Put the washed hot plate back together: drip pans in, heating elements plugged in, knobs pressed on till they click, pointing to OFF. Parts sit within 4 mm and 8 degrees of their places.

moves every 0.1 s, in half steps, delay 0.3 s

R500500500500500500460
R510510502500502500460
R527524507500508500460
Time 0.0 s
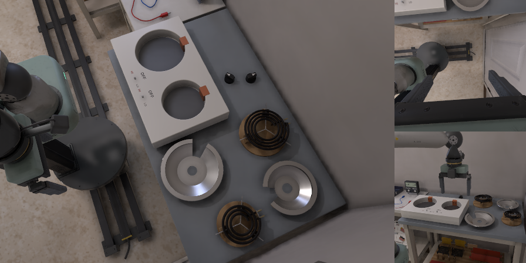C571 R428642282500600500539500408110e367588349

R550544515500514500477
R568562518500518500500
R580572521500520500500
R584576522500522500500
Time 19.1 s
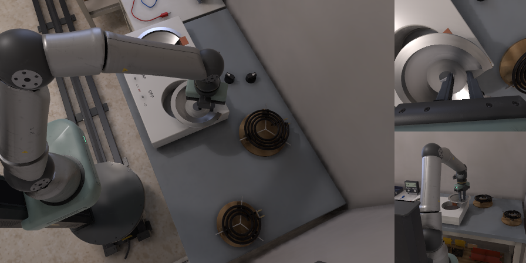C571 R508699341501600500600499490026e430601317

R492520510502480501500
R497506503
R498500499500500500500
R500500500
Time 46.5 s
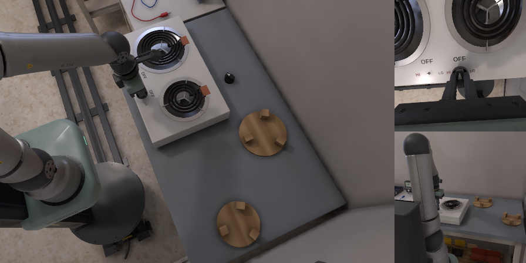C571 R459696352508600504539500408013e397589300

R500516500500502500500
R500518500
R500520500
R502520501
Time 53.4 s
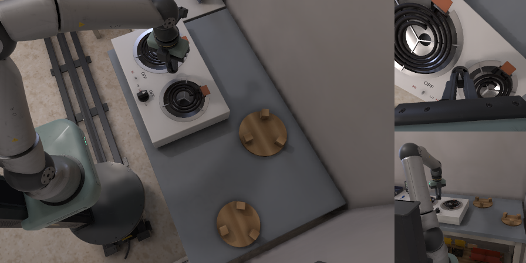C571 R480692372500600501588500452013e410600331

R419516492500556500500
R450522494500540500500
R477516499499522502500
hold
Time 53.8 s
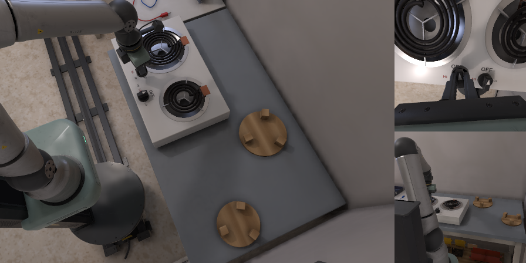C571 R456693370500600500551500414013e397593318

R500500500
hold
hold
hold
R500508500
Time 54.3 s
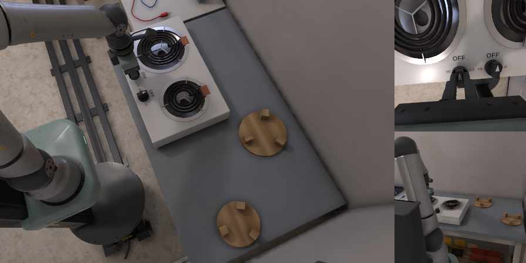C571 R451696370500600500538500408013e395592316

R499514502
R499516502e496504516
R500516500e496504516
R500518500e499504513
R501520498e501506513
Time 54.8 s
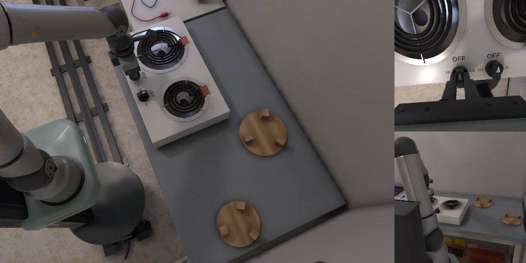C571 R451698370500600500539500408013e395592317

R500522500
R500522500
R500524500
R500522500
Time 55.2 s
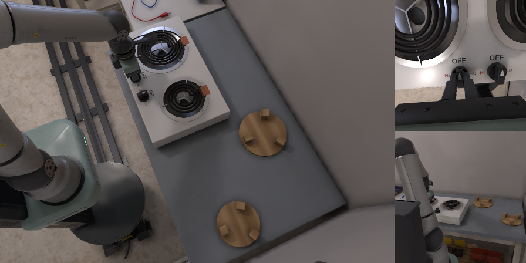C571 R451701370500600500539500408013e394593320

R500510500
R500496500
R500494500
hold
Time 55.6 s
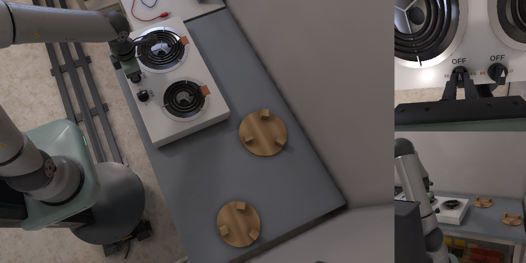C571 R451702370500600500539500408013e395593320

hold
R500494500500500500511
hold
R500496500
hold
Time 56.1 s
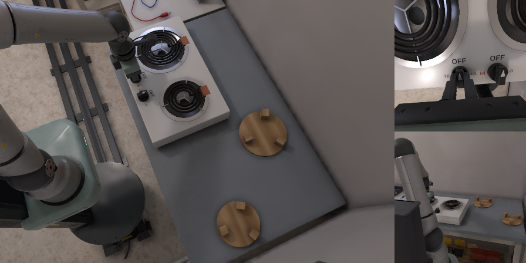C571 R451702370500600500539500408013e394593320

R500492500
R500474500
R496452498
R491432496
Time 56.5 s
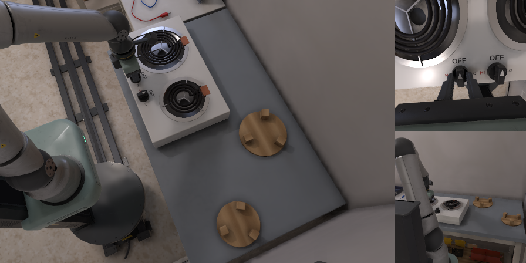C571 R451701370500600500539500408024e394593319

R482418492
R469416485
R468426484
R472446488
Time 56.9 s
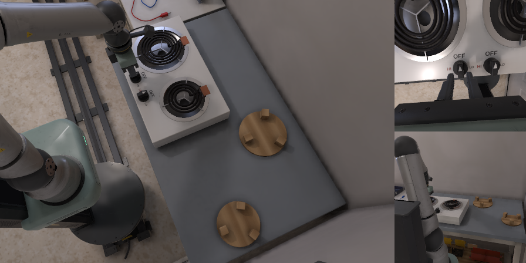C571 R450691369500600500539500408024e394591312

R483468495
hold
R500498500
hold
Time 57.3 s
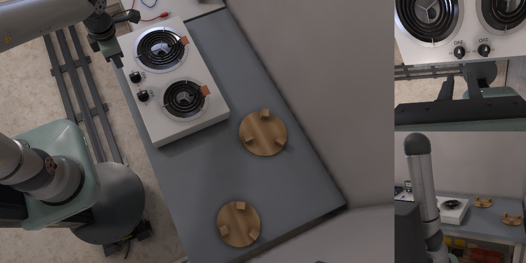C571 R444675367500600500539500408024e396588295

hold
hold
hold
hold
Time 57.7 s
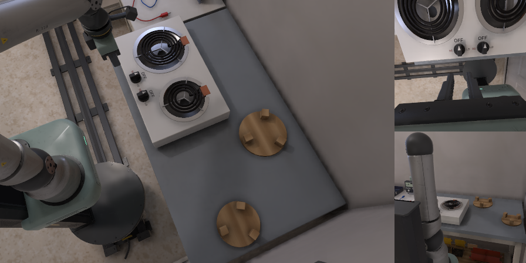C571 R443673366500600500539500408024e396588294

hold
hold
hold
hold
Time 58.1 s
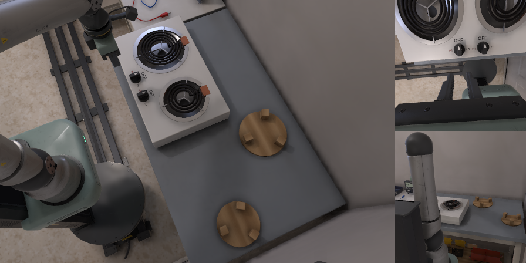C571 R443673366500600500539500408024e396588294

hold
hold
hold
hold
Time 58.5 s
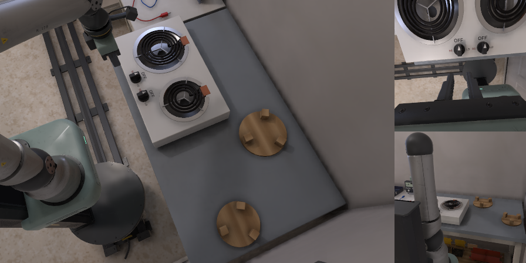C571 R443673366500600500539500408024e396588294

done
